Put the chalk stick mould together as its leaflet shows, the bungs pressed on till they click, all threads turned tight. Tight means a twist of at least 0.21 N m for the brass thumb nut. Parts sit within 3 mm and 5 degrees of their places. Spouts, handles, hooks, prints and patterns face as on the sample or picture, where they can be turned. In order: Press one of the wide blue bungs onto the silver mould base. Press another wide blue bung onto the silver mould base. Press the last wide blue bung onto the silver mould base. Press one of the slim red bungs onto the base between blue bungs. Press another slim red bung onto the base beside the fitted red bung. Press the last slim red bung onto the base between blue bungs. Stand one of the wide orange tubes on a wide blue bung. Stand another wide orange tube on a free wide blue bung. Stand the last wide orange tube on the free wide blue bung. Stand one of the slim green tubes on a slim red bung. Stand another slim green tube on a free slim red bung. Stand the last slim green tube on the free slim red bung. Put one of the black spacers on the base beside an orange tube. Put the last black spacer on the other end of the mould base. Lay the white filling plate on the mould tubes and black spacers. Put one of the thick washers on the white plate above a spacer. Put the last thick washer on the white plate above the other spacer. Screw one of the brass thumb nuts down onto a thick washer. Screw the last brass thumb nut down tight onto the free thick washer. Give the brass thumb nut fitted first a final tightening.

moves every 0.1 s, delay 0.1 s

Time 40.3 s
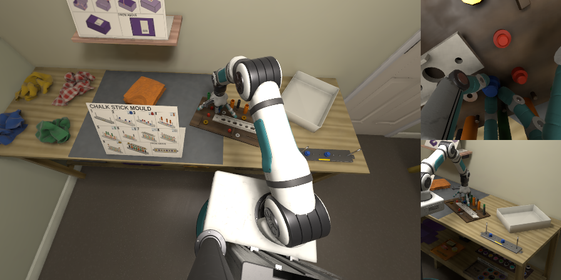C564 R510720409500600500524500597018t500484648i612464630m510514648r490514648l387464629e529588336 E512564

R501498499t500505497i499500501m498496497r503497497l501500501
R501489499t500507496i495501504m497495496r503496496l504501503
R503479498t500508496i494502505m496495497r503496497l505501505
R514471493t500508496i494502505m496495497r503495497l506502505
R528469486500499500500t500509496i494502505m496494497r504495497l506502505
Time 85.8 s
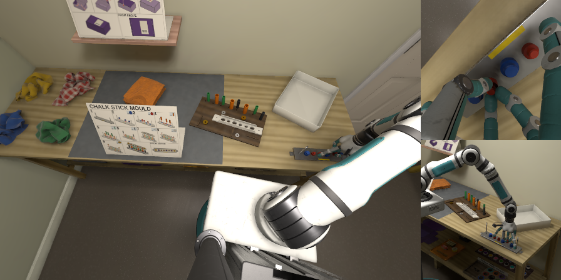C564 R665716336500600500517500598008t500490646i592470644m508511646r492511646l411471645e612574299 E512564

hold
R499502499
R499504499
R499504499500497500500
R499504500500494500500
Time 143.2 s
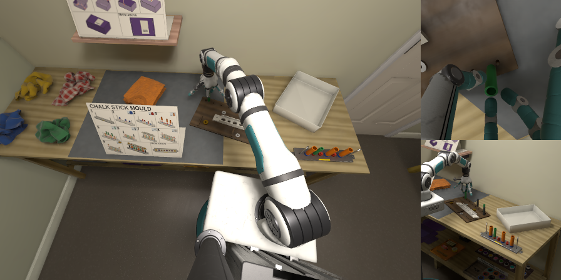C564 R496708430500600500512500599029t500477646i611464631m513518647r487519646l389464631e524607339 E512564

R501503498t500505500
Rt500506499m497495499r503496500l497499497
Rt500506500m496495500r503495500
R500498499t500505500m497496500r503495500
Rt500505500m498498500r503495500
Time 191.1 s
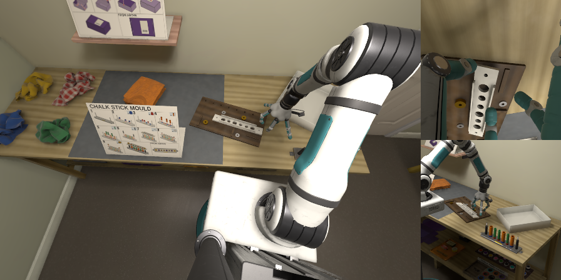C564 R576700371485599492412483455070t500457647i613463629m525535647r475535647l387464629e568557317 E512564

R468507510500482502500
R468506510499482501500
R467507510499482501500
R467508510499482501500
R468509511499482501500
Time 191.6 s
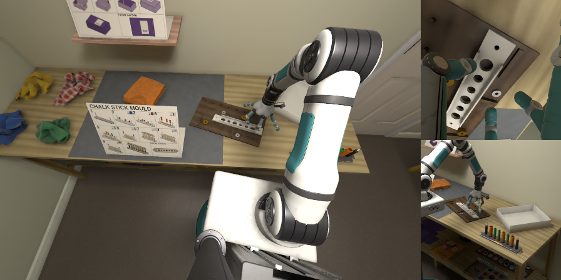C564 R557705377487598485435480427070t500457647i613463629m525535647r475535647l387464629e556564325 E512564

R469508510499482502500
R470508509499483502500
R474508508499486501500
R479507507500489500500
R486506504500492500500
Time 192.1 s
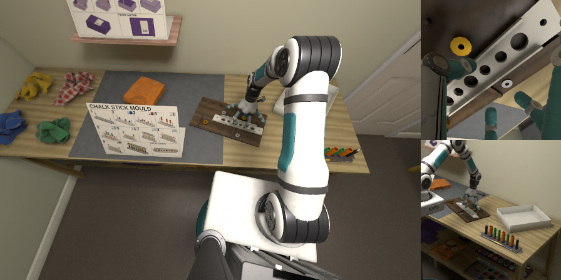C564 R542709382491597479458477412070t500457647i613463629m525535647r475535647l387464629e549570329 E512564

R491505502500494501500
hold
hold
hold
hold
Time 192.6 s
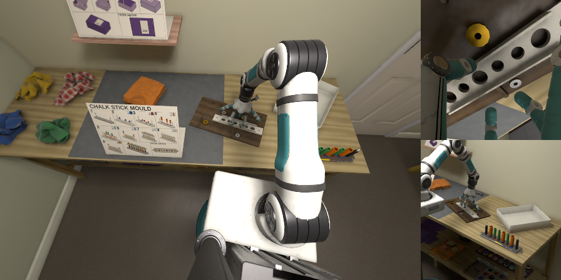C564 R538712384492597478467477408070t500457647i613463629m525535647r475535647l387464629e546573331 E512564

hold
hold
R502499499
hold
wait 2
R501507499498500501500
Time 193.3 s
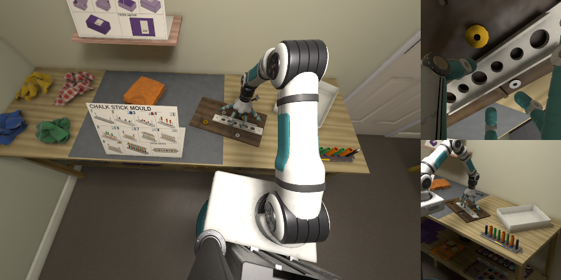C564 R538712384492597478467477409070t500457647i613463629m525535647r475535647l387464629e546573331 E512564

R501515499497500501500
R501516499497500501500
R501510500t500502500m499499500r501498500
R501505499t500505500m497496500r503495500
Rt500505500
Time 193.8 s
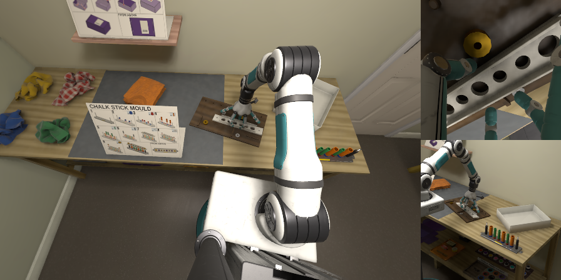C564 R538718384491596474467473410068t500458647i613463629m525534647r475534647l387464629e547579334 E512564

R500501498t500505500m497496500r503495500
Rt500505500m497496500r503495500
R501500499t500505500m497496500r503496500
Rt500501500m497496500r501499500
Rt500504499m498498499r502497499
Rt500510496i498501502m496494497r505492496l504501504
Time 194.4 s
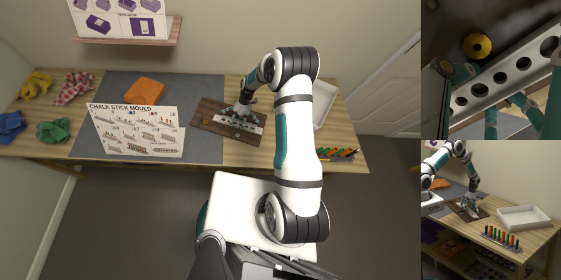C564 R538719384491596475467473409056t500464647i613463629m521529647r479529647l387464629e547579335 E512564

R501498499t500516493i495502505m493490495r508488494l506502505
R501489499500501500500t500517493i493502506m493489495r509487494
R503480498501502500500i493502506r508488495l506502505
R511478495501507500500i494502505m494489496l506502505
R519481491501513499500i494502505l506502505
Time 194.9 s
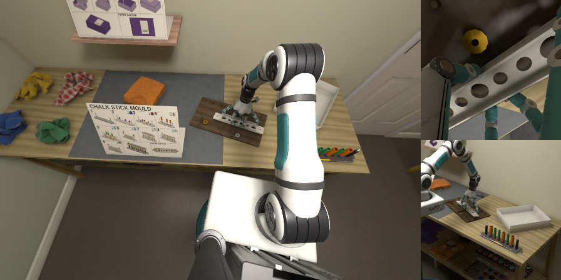C564 R540713383490597476463474411053t500466646i605466636m520528646r481528646l395466636e548574332 E512564

R525485489501517499500r506487496l506502504
R526487489501518499500l506502504
R527488489501518499500i496502503r506487495l506502504
R527489488502518499500l506502504
R526490488502518499500
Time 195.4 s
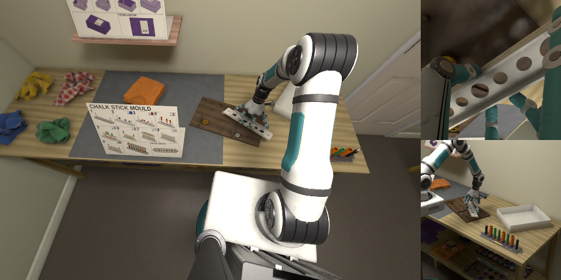C564 R553706378485597483436477427053t500466646i603466637m520528646r481528647l399466638e557565326 E512564

R526490488501518499500m494488496r506486495l506503504
R526491488501518498500
R526492488501518498500
R526492488500518499500
R527492488500518499500m494488495r505486495l506503504
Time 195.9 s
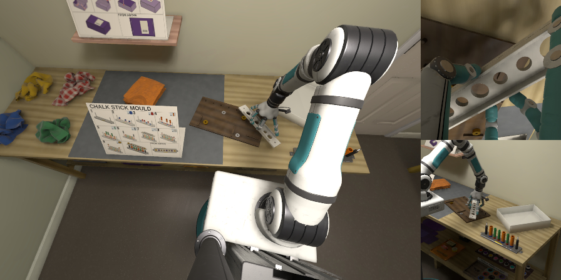C564 R565703373483598490416480450053t500466646i603466637m520528646r481528647l400466639e563560320 E512564

R527492489501518498500
R526492488501518498500
R526492488501518498500
R526493488500518498500
R526493488500518498500
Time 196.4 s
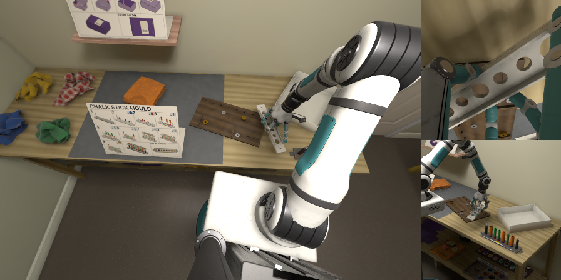C564 R579699367483599497403483481053t500466646i603466637m520528646r480528647l401466640e569555314 E512564

R526493488500518498500
R525493488500518498500m495488495r504485494
R525493489500518498500
R526494489500518498500
R526494488499518498500
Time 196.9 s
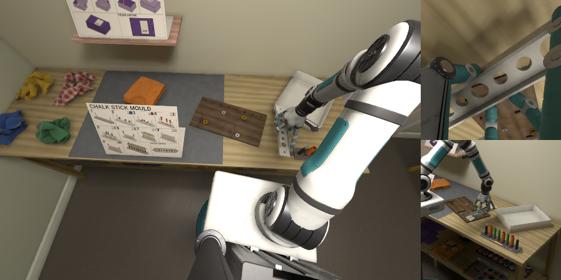C564 R593696362486599502402486514053t500466646i603466637m520528646r480528647l401466640e574552307 E512564

R525494488499518498500
R525494489499518498500
R526494489499518498500
R526494489499518498500
R525495489500518498500
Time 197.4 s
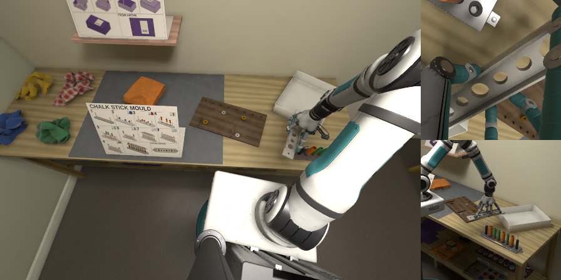C564 R608693356491599504414490549053t500466646i603466637m520528646r480528646l401466640e580549302 E512564

R525495489499518498500
R525495488499518498500
R525495489499518498500i496502503r503485495
R525496488499519499500
R526496488498518499500
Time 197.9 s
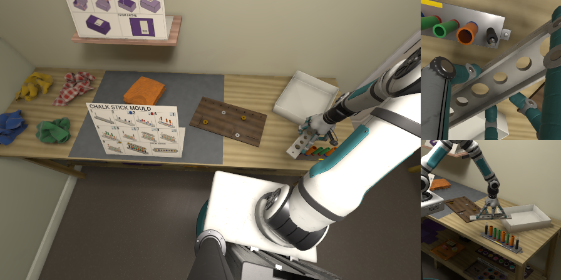C564 R621691351495600506432493573053t500466646i603466637m520528646r480528647l401466640e583549298 E512564

R525496489498518499500
R525496490499518499500
R525497488499518499500
R525497488498518499500
R525497489498518499500m496487496r503484495
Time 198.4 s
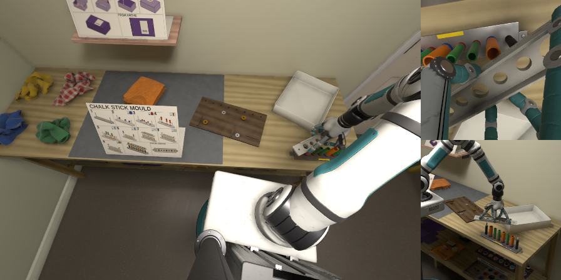C564 R634690345498600504461496592053t500465646i603466638m520528646r480528647l401466640e588550296 E512564

R525498489498518499500
R525499489498518499500
R524500489498517499500
R521502491499515499500
R517504492499513499500
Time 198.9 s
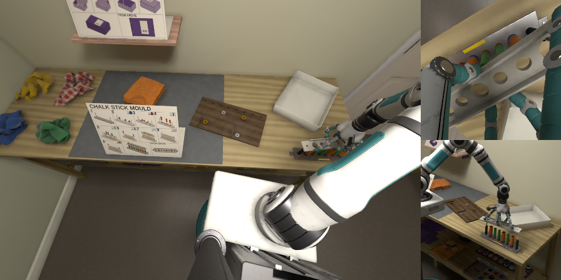C564 R649691339500600501495499600053t500465646i603466638m520528646r480528647l401466640e595554294 E512564

R512505494499509500500
R507506496499506500500
R503504498
hold
hold
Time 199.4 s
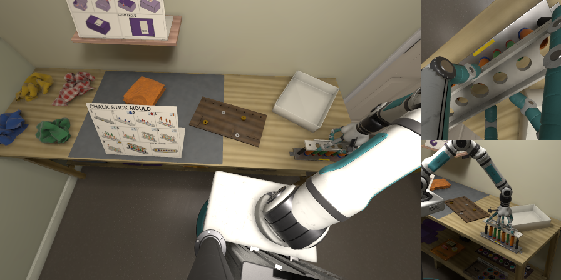C564 R653693337500600499505501600053t500465646i603466638m520528646r480528647l401466640e598556295 E512564

hold
hold
Rm496487495r502484494
R498498499
hold
R498499500
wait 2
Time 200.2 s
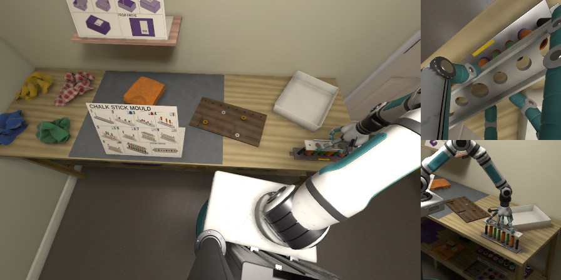C564 R652693338500600499505501600053t500465646i603466638m520528646r480528647l401466640e598556295 E512564

R500502499499501500500
R500506499498501500500
R500506499
R499503499
R499502499
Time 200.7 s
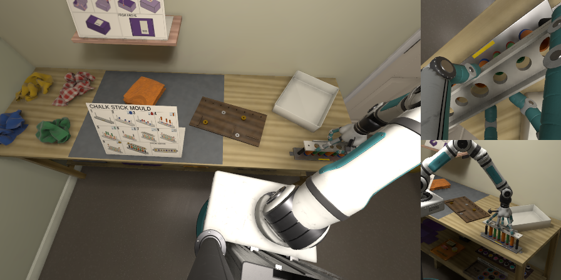C564 R652696338500600497506503600053t500465647i603466638m520528646r480528647l401466640e599558296 E512564

R499503499
hold
hold
hold
R499502499t500523490m493483493r505479492
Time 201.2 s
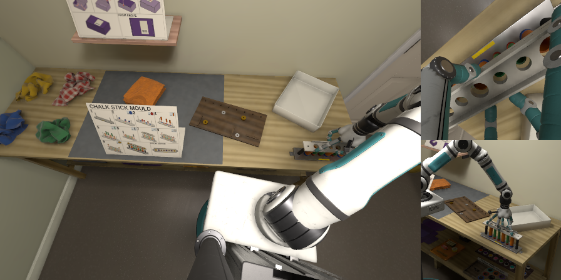C564 R652697338500600497506503600053t500465647i603466638m520528646r480528647l401466640e599558296 E512564

R499506499501500500500t500524489m492482492r506478491
R499507499t500524488m492481491
R500505499
R499504499
R499503499
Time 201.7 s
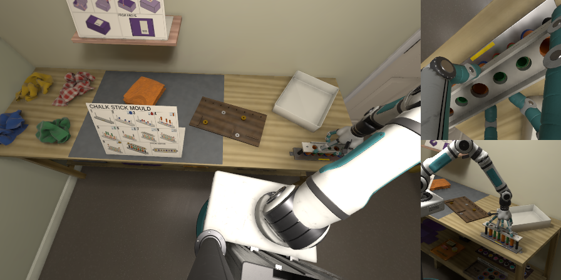C564 R652700338500600498506502600052t500466646i603466638m520527646r480527646l401466640e600560297 E512564

hold
R499500499
hold
hold
R500501499
R500503499
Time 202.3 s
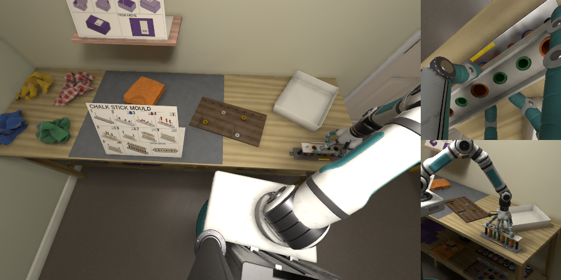C564 R652701338501600498506502600052t500466646i603466638m520527646r480528646l401465639e601560298 E512564

R499503499
R499501499
R499500499t500525488m493482492r505477490
hold
hold
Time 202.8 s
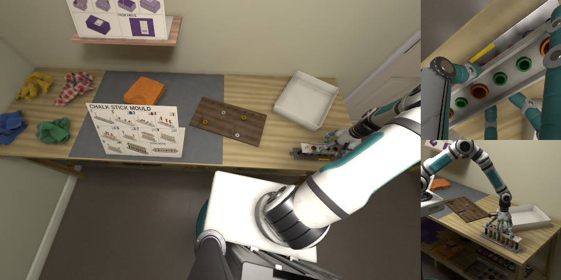C564 R652703337500600498506502600052t500466646i603466638m520527646r480527646l401465640e601561298 E512564

Rt500518492i497502502m494487495r507485494l504503503
R500498499t500506498i499501501m498495499r501494499l501501501
Rt500499500i500500501m501500500r499500500l500501500
Rr499500500l501500500
Rt500499500m500500499r499500500l501500500
Rm500500499r499500500l500501500
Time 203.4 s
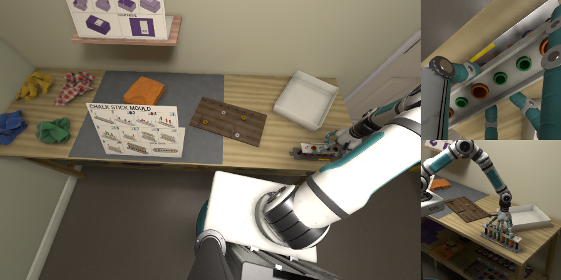C564 R652702337500600498506502600056t500463647i602465638m521529647r480529647l401465640e601561298 E512564

R499499500t500498500m502502500r498502500l500501501
R499495500t500493499i504500497m505505500r495506499l495500497
R499489499m506506500r494506499l493499495
R499484499t500496500i509498492m503504501r496504500l491499493
R499483499i508498494m501502500r499501500l490498492
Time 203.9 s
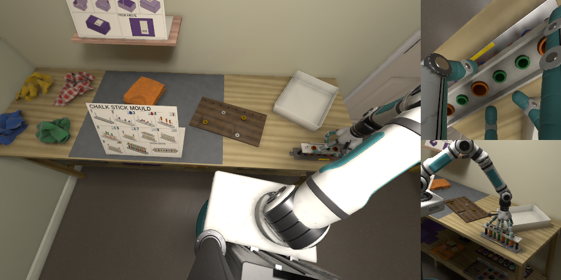C564 R652700337500600498506502600069t500457646i602466638m525534646r475534646l397465637e600559297 E512564

R500487499
R500494499l495499496
Ri505499495
R499499500i504499496
hold
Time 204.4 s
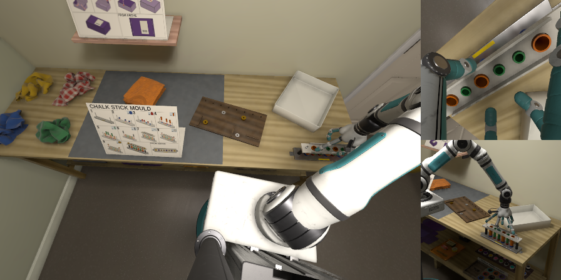C564 R652696338500600498506502600070t500457647i610464632m525535646r475535646l387463629e599557296 E512564

Rt500497501m502503501r498502501
Rt500485504m509512504r491512504
Rt500471504m518525504r482525504
Rt500459499m522530500r479530500
Rm520527497r480528497
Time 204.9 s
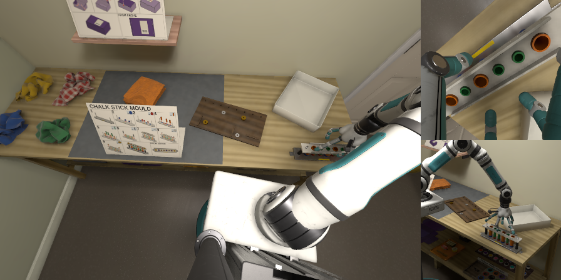C564 R652696338500600498506502600096t500443650i613464629m533545650r467545650l387463629e599557296 E512564

Rt500480496r487517496
Rt500492498
hold
Rm501501499
Rt500503500m500500499r501500500
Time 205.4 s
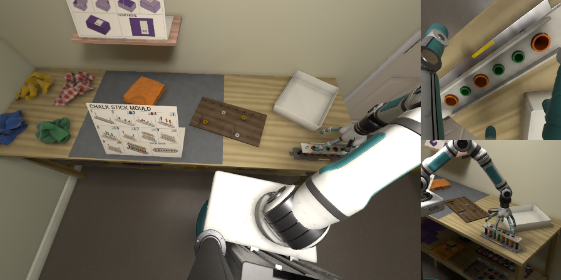C564 R652696338500600498506502600158t500410647i613464629m552572647r447572647l387463629e599557296 E512564

R496495500500501500500t500508500m498497500r503497500
R491491501500502500500t500511500m496494500r505494500
R483491503500503500500t500511500m494492500r506492500
R477494505500503500500t500509499m494491499r506492499
R471497507500504500500t500506499m494492499r506492499
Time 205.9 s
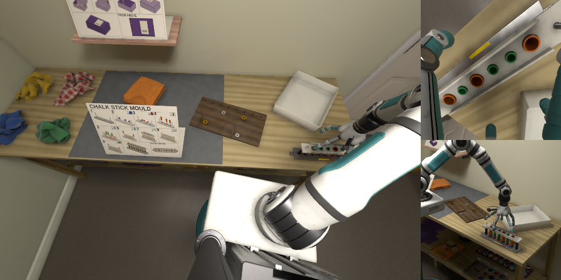C564 R649693338500600498509502600146t500421647i613464629m549566647r452566647l387463629e596555295 E512564

R467499507500505500500t500504499m494492499r506492499
R465500508501506500500t500504500m494492500r506492500
R464501508501506500500t500506500m493491500r506491500
R464503508500506500500t500507500m493490500r507491500
R464504508500506500500t500508500m493490500r507490500
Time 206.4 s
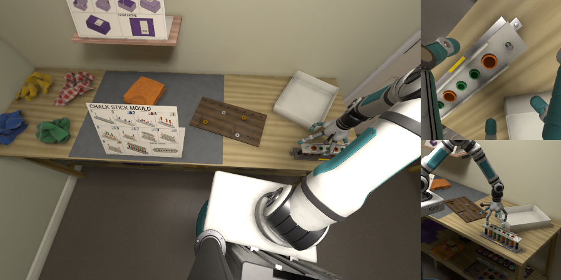C564 R632693343500600499518501598120t500429646i613464629m539554646r461554647l387463629e588551297 E512564

R464504508501506500500t500508500m493490500r507490500
R464504507501506501500t500508500m493490500r507490500
R465504508500506501500t500508500m493490500r507490500
R465505508500506501500t500508500m493491496r507490496
R465506508500505500500t500509500m493491492r507490492
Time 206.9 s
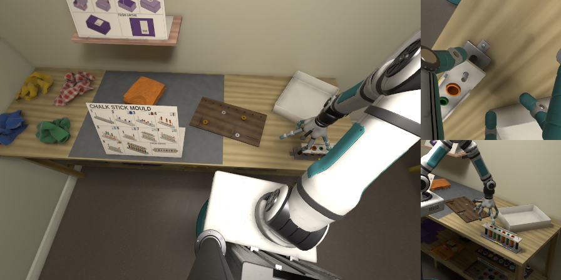C564 R611696348500600498530502595085t500443646i613464629m528538646r472539647l387463629e578549302 E512564

R465506508501505500500t500510501m493491490r507491490
R464506507501506500500t500511499m494492490r506492489
R465506508501506501500t500511495m494492493r506492493
R465506508500506501500t500511490m494491496r506492496
R465506508500506500500t500511488m498497499r502497499
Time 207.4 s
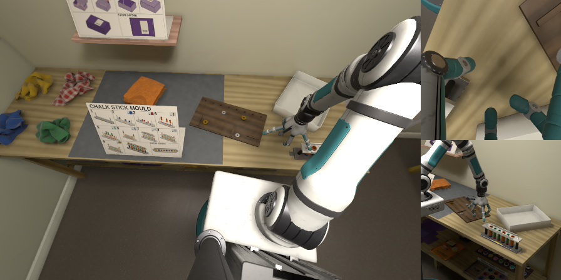C564 R594699352500600499539501592055t500457645i613464629m519526634r481526634l387463629e572549305 E512564

R465506507500506500500t500511491m498497500r502497500
R466507507501505501500t500510495m498498500r502497500
R466507508501505501500t500508498
R466507508501506500500t500497502m499498499r501498499
R465507508500506500500t500499499i497501503m496495497r503495497l502501502
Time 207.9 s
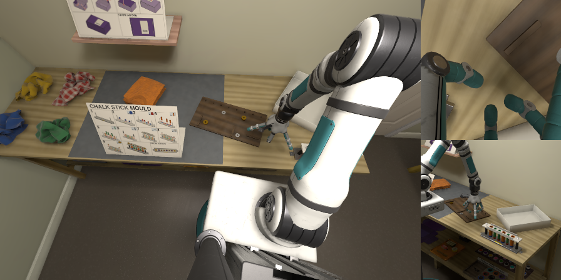C564 R575703357500600499549501587035t500473633i613464629m515520633r485520633l387463629e563551310 E512564

R465508508500506501500t500496500i500499500m500499500r500500499l500500499
R466508508501505501500t500502498i501500500r500501500l500500499
R467508507501505500500t500505499m501502501
R467508507500506500500t500506497i499501501m498498498r502498499l500500501
R467508507500506501500t500501500i499500500m500501500r500500501l499500500
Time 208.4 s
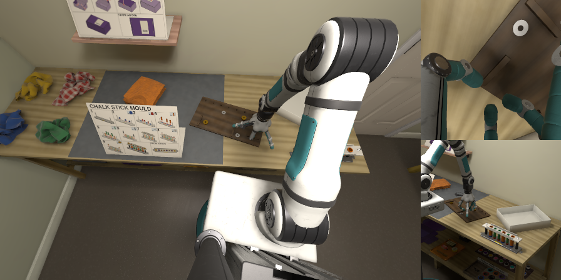C564 R555708362501600500559500581033t500473632i612464630m514519632r486519632l388464629e551555317 E512564

R471508507501505501500t500500501i501499499
R475507505501504501500t500501501i504499496
R479506504500503500500t500502501i503499497
R482505504500503500500i502499498
R487505502i503499497
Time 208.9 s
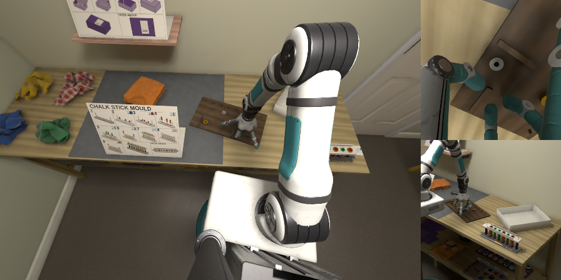C564 R541712365501600500565500576031t500476632i611464631m514519632r487519633l387464629e545558320 E512564

R492505501501501501500i503499497
R496504500i502500498
R499504499
R501505499i502499498
R501505499
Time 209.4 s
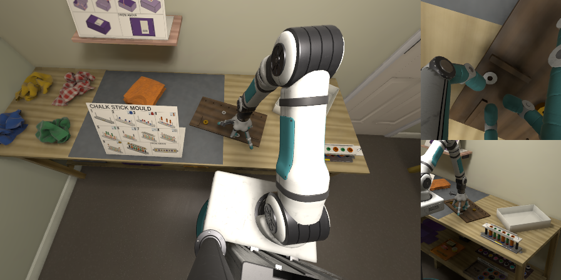C564 R537715366500600500567500575031t500476633i611464631m514519632r486519633l387464629e542561322 E512564

R501505499
R501505499i501500499
R501505499
R501505499
hold
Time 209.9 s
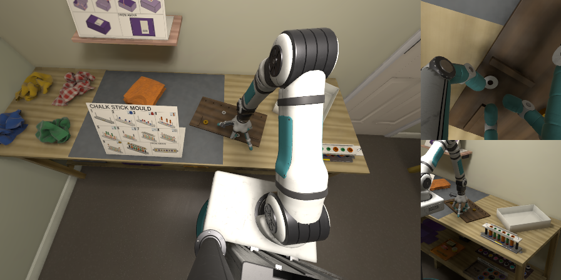C564 R537719366500600500567500575031t500476633i613463629m514519632r486519633l387464629e542563324 E512564

hold
hold
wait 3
R502499499
hold
hold
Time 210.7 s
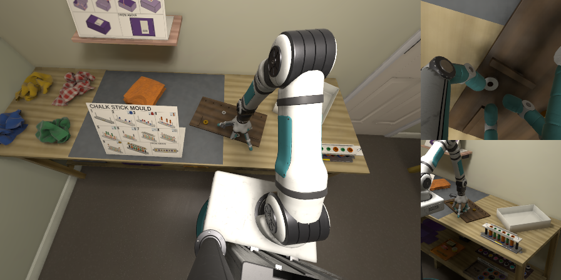C564 R537719366500600500567500575031t500476633i613463629m514519632r486519633l387464629e542563324 E512564

hold
R500502500
R499505501
R499508500
R500511499
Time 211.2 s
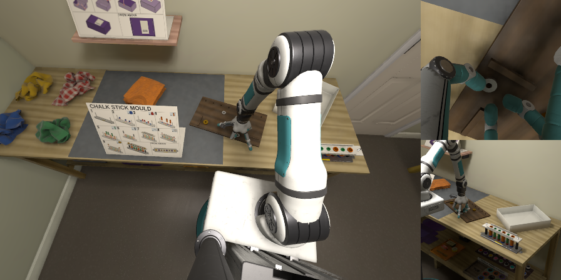C564 R537721367500600500567500575031t500476633i613463629m514519632r486519633l387464629e542565326 E512564

R501512498
R501511499
R501506499500501500500
hold
R500500499500500500500
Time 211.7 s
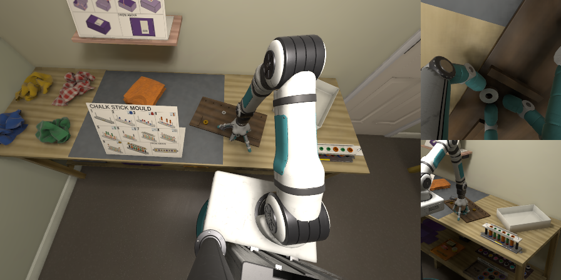C564 R537726367500600500567500574031t500476633i613464629m514519632r487519632l387464629e542569328 E512564

Rt500501500m499499500r501499500
Rt500505500m497496500r503496500
hold
Rm497496500r503496500
Rt500504500m497496500r503496500
Rt500504500m497496500r503496500
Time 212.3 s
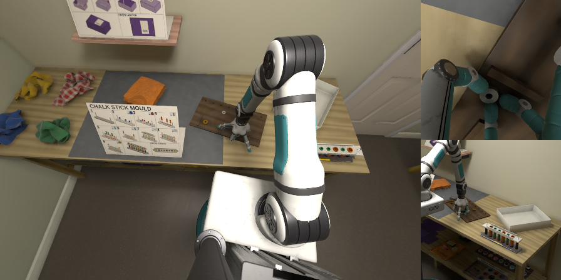C564 R537726367500600500567500574022t500481632i613463629m511515632r489516633l387464629e541569328 E512564

Rt500499500m497496500r499500500
Rm497496500r499500500
Rt500502499i499500501m500499499r501498499
Rt500505497i496501503m500499498r503497498l502500502
Ri495501505l504501504
Ri495502505r502496498l505501504
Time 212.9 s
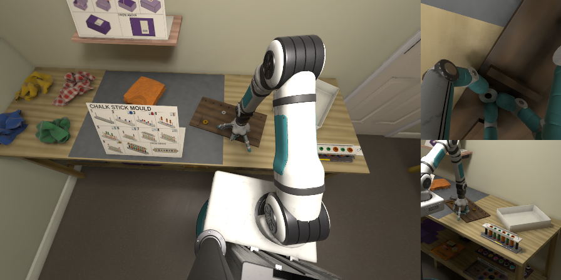C564 R537726367500600500567500574018t500482632i611464631m509512632r490515633l388464630e541569328 E512564

Rt500505498i494502505m498498499l505502505
R501500499t500505497i494502505m498497498r502495497l505501504
Rt500506497l503501502
R501500498t500506496i496501503m498497498r503494496l503501503
R501495498t500507496i495502504l505502503
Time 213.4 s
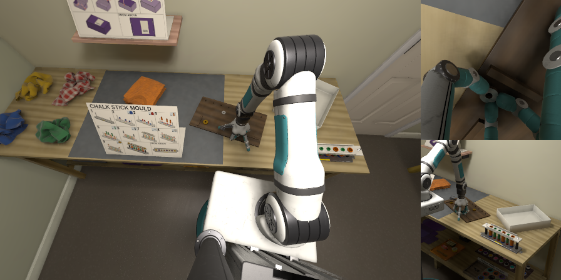C564 R537726367500600500567500574018t500482633i606465635m509512632r490515633l396466637e542569328 E512564

R503488498l506502504
R511481495i497501503l503501502
R521477492
R532477488
R540478486i498501501r503493496
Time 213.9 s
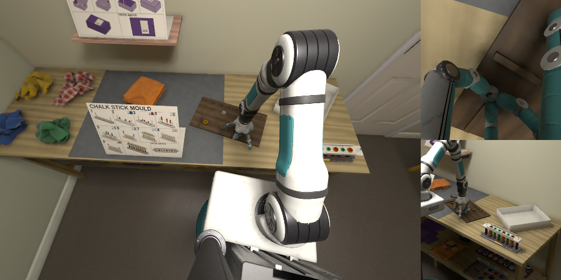C564 R543718365500600500567500574017t500483633i600468640m509512632r490515633l404469642e547561322 E512564

R545480484i496501502l497499498
R546481484
R547483483t500507495i496501503
R547484483i495502502
R548485483i497501502
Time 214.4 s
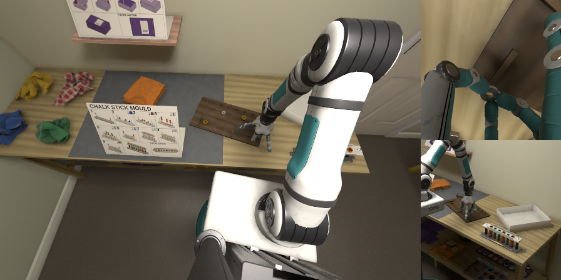C564 R564709358500600500567500574017t500483633i596469642m509512632r490515633l403468642e558553315 E512564

R548486483i500500499
R548487482i498501500
R548488482i498501501
R548488483i496501502
R548489483
